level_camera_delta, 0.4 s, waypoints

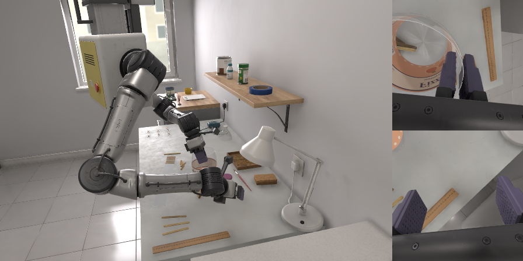R 90 562 777, 36 70 61, 91 -12 -40, 94. L 5 531 984, 33 91 -25, -19 -20 -96, 9. Base. Camera 791, -2 37 93, 100 4 0

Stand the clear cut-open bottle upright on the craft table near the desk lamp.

R500500501 L500500501500500500499 B472427523
